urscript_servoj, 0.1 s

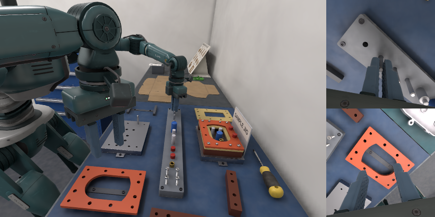R joints 106 65 -95 114 -80 96 -93, 403 -285 988, 0 0 -100, -61 -80 0, 40. L joints 88 32 -97 80 -91 82 -102, 538 172 857, 0 1 -100, 49 -87 -1, 7. Torso joints 347. Base. Camera 522 -551 1202, -5 90 -43, 100 7 4
servoj([1.8509, 1.1266, -1.6594, 1.9939, -1.3943, 1.6735, -1.6197]) # right
rq_move(162) # right
servoj([1.5318, 0.5588, -1.6922, 1.3909, -1.5874, 1.4291, -1.7879]) # left
rq_move(240) # left
set_torso([0.347])
set_base([0.000, 0.000, 0.0000])

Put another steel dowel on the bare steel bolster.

servoj([1.5751, 0.5752, -1.6722, 1.4437, -1.5645, 1.4756, -1.7552]) # left
rq_move(255) # left
